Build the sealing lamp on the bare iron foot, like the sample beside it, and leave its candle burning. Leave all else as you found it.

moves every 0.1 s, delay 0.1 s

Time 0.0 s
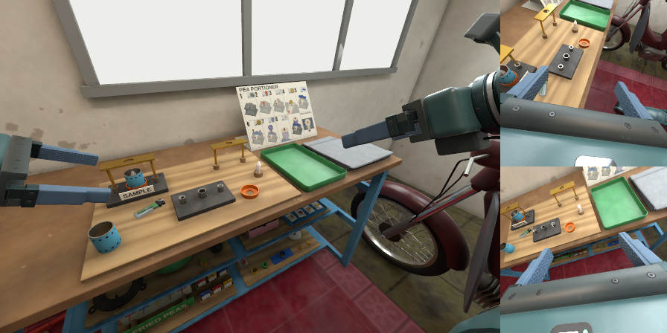C530 R552531327465558573592506539110e627548273 L439544319565552556562507422110e382578254 E485531

hold
R500498500 L500498500
R500494500e500494500 L500494500e500494500
R500489500e499490501 L500489500e500488499
R500483500e499484501 L500483500e500483499
R500479500e500478499 L500479500e500479501
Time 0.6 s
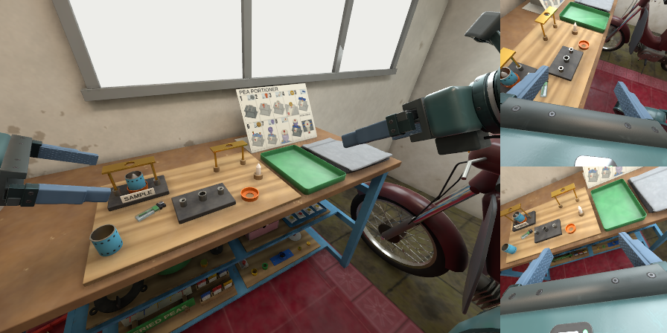C530 R552531327465558573592506539110e627549272 L439544319565552556562507422110e382579254 E485531

R500474500e502471496 L500474500e500476503
R500475500e501472497 L500475500e500476502
R500477500e500476499 L500477500e500477500
R500478500e500477500 L500478500e500478500
R500478500e500478500 L500478500e500478500
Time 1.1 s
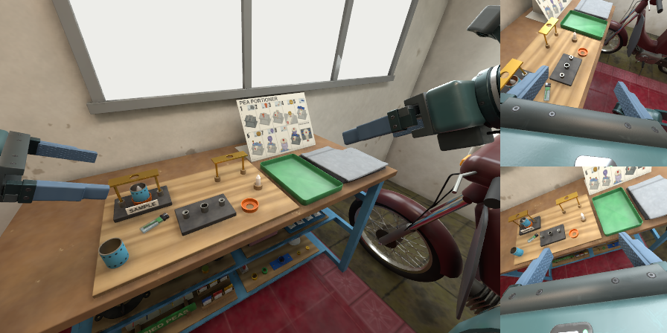C530 R552529327465558573592506539110e627546271 L439542319565552556562507422110e382578254 E485531

R500479500e500479501 L500479500e500479500
R500479500e500479500 L500479500e500479500
R500479500e500479500 L500479500e500479500
R500479500e500480501 L500479500e500479499
R500479500e500479501 L500479500e500479499
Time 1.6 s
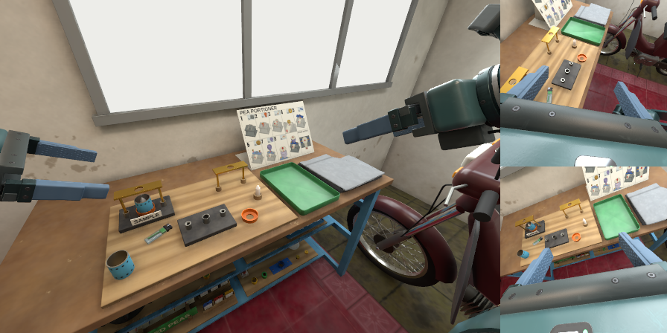C530 R552529327465558573592506539110e627546271 L439542319565552556562507422110e382578255 E485531

R500479500e500479501 L500479500e500479500
R500479500e500479500 L500479500e500480500
R500480500e500480500 L500480500e500480500
R500481500e500481501 L500481500e500481499
R500482500e499483502 L500482500e500481498
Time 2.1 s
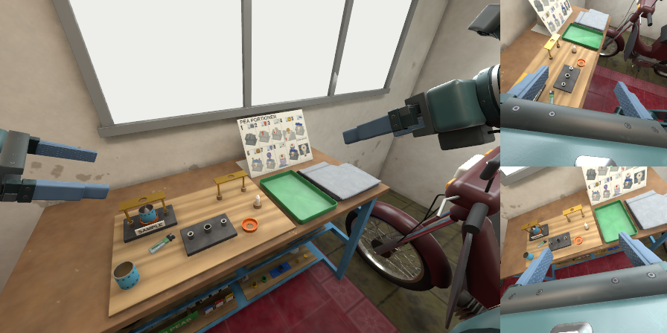C530 R552529327465558573592506539110e627546271 L439542319565552556562507422110e382578255 E485531

R500485500e498489505 L500485500e500483496
R500490500e498494505 L500490500e500489497
Re499496501
L500499500
R500499500
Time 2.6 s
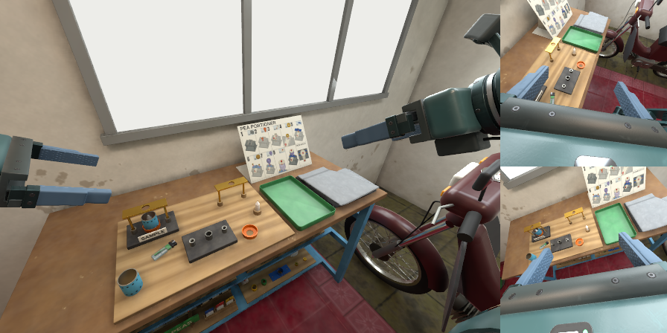C530 R552531327465558573592506539110e627548273 L439544319565552556562507422110e382578253 E485531

hold
hold
hold
B504497503
B511491509
B520484516
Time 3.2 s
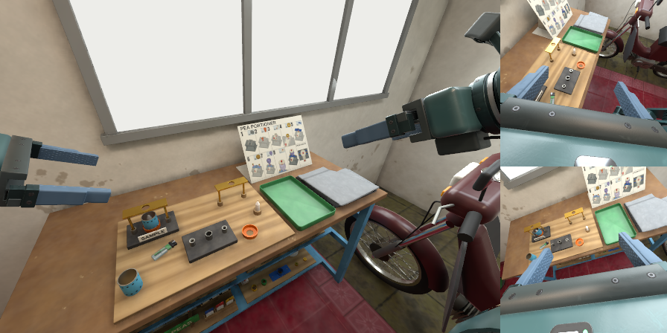C530 R552531327465558573592506539110e627548273 L439544319565551556562507422110e382578254 E485531

B527478522
B534474527
L500500501 B538471531
B541468533
B541468533
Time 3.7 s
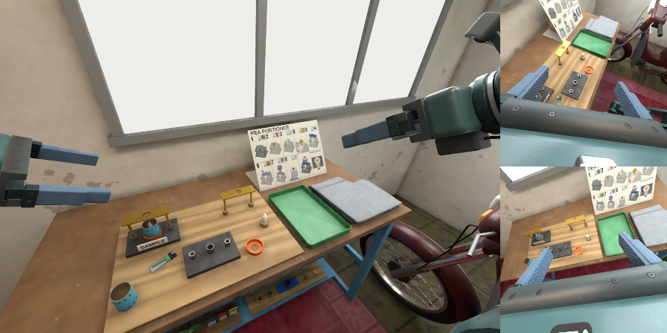C530 R552531327465558573592506539110e627548273 L439544319565551556562507422110e382578254 E485531

B540469533
B538471531
B533474527
B526479521
B519485515
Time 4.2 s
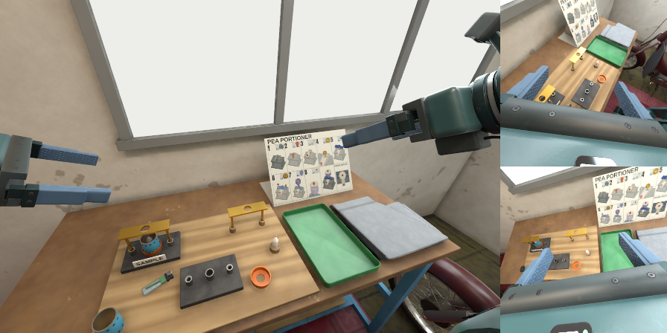C530 R552531327465558573592506539110e627547272 L439544319565552556562507422110e382578253 E485531

B511492509
hold
hold
hold
hold
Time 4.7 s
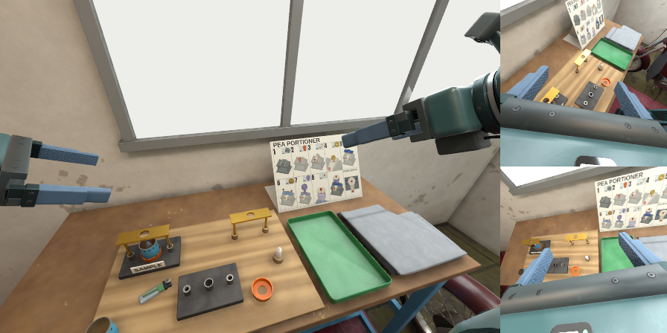C530 R552531327465558573592506539110e627548272 L439544320565552556562507422110e382578254 E485531

hold
hold
hold
E504505
E519525
E539552
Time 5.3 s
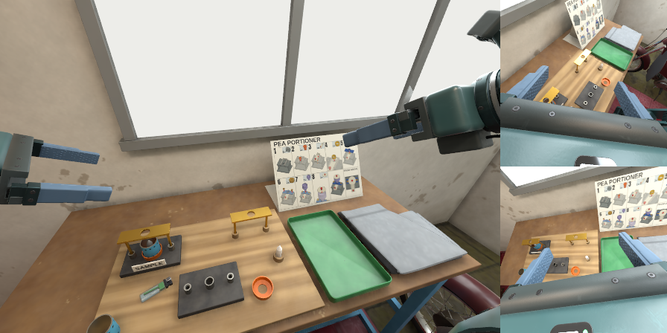C531 R553531327465558574592506538110e627547271 L440543320565552555561507421110e382578255 E486531

E554570
E553569
E536547
hold
hold
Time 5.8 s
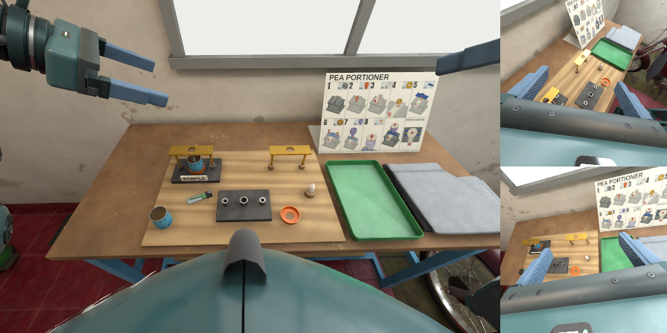C548 R575524315484558580599506516110e634541243 L463537335577552539541507409110e392572285 E499549

hold
hold
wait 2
L507508499499501501465
L514518497499501502500
L523529496499501503500
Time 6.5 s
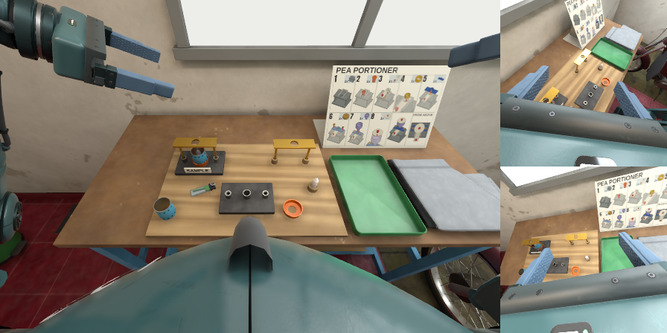C549 R576524314485558580599506514110e634541242 L466538335577552537539507408105e393572287 E500550

L528536494498502505500
L532540493497503505500
L533541494497503505500
L533541494498502505500
L532542493497502505500e519518499
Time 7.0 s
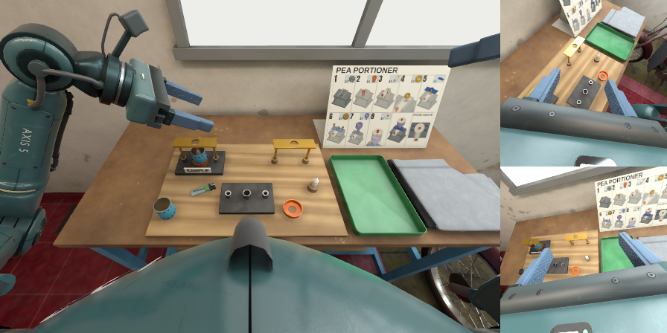C549 R576524314485558580599506514110e634541242 L481558332574560532535506407075e398579286 E500550

L532541493497503505500e520518499
L532541493498503505500e520516500
L532542493498502505500
L532541494497502505500
L532541494497503505500
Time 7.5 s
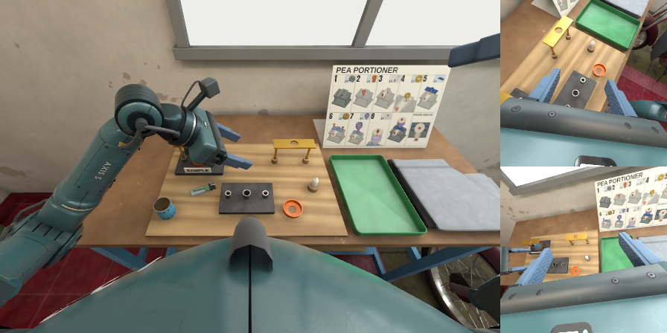C549 R576524314485558580599506514110e634540241 L499581328569568526530505405075e409588285 E500550

L532541493497503505500
L532541493498502505500
L532541493498502505500
L532541493497502505500
L531540493497503505500
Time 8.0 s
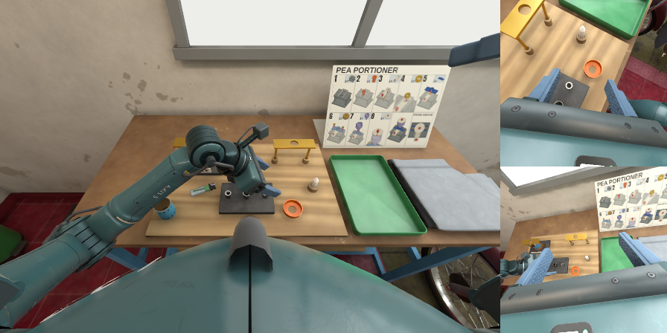C549 R576524314485558580599506514110e634540241 L517603324563575519526503403075e422595285 E500550

L530539494498503505500e528508497
L528535494498502504500
L521527495498501503500
L514518497499501502500
L507509499
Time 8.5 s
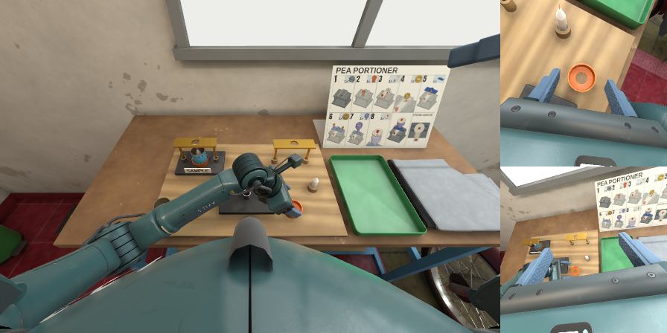C549 R576524314485558580599506514110e634541242 L533624321557581512521500402075e436599283 E500550

hold
hold
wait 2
L501509501
L502518503
L502520502
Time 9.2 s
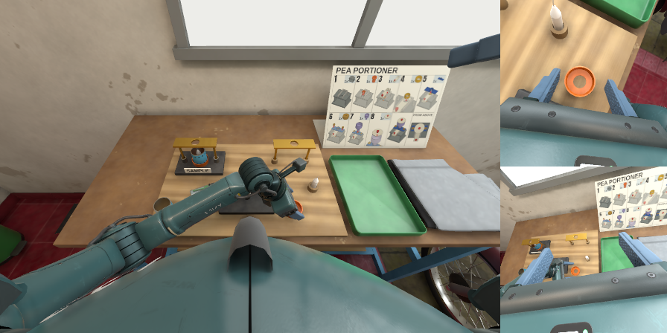C549 R576524314485558580599506514110e634541242 L535627321557582512521500402075e438599283 E500550

L501516501
L500509500
hold
hold
L500500500500500501479
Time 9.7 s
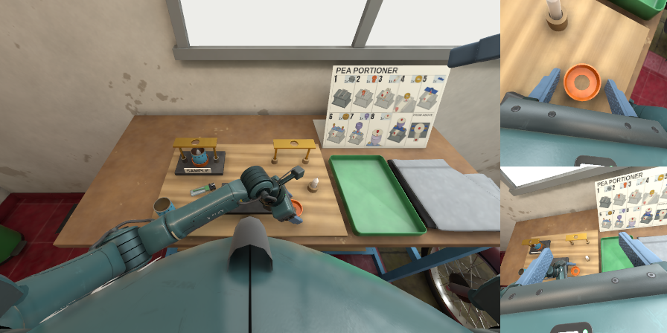C549 R576524314485558580599506514110e634541242 L535634322557582512521500402075e438600282 E500550

hold
L500500500500500500500
hold
hold
hold
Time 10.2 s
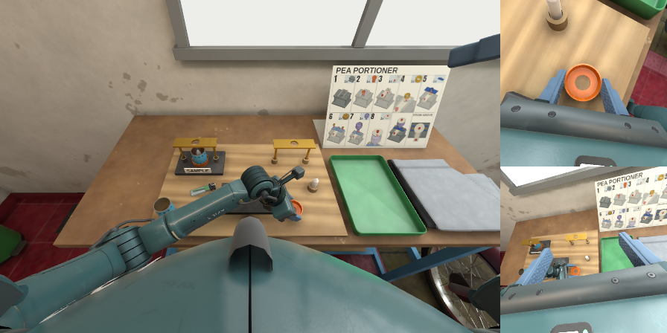C549 R576524314485558580599506514110e634541242 L535634322556582512521500402057e438600282 E500550

L500491500
L499482501
L492474503500498500500
L482472506500495500500
L470481509500493500500
